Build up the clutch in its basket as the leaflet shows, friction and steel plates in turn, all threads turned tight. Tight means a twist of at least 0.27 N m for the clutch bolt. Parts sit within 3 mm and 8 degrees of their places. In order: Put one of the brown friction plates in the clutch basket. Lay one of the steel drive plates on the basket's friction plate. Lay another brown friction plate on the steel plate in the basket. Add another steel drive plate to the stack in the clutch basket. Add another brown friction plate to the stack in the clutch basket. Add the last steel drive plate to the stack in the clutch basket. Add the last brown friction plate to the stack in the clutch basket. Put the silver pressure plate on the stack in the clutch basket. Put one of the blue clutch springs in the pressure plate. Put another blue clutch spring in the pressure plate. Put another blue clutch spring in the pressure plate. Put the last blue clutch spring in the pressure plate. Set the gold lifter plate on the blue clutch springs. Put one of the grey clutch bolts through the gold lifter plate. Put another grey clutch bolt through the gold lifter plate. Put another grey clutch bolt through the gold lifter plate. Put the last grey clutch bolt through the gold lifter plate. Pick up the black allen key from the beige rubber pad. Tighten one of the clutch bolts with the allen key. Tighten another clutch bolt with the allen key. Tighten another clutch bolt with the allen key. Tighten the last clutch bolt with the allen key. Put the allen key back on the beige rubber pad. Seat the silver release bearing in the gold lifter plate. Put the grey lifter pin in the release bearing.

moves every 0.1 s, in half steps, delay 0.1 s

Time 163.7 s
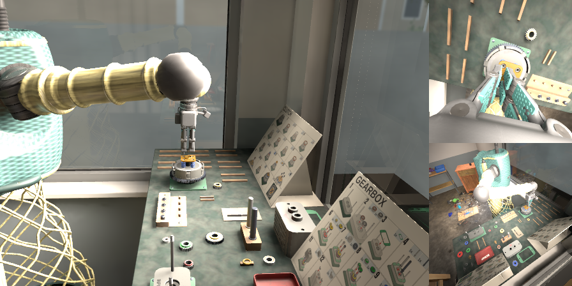C519 R481620590500600499509500400008e483535473

hold
hold
hold
R498502500500498498500
R498506500
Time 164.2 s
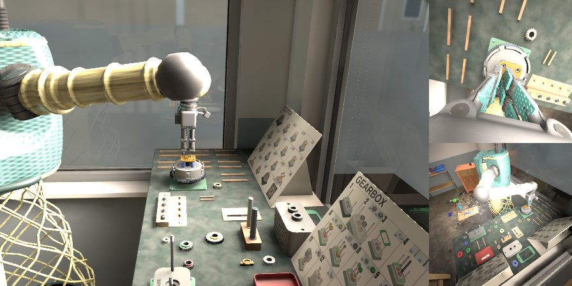C519 R480620590500600500509500400008e483535473

R500506500
R500506500
R500508500
R500510502
R498512502
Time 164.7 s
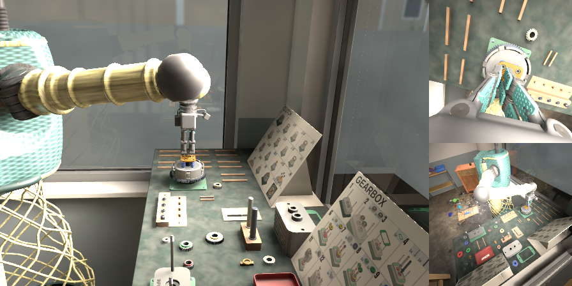C519 R481622590501600500510500400008e483535473

R498510500
R500506500
hold
hold
R500502502500500500508
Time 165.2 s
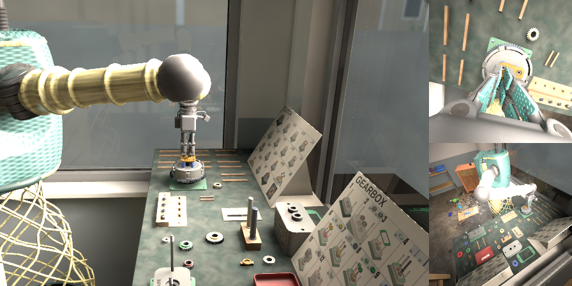C519 R481624590500600500510500400008e483536474

hold
hold
hold
R498494500
R498484500e498504498
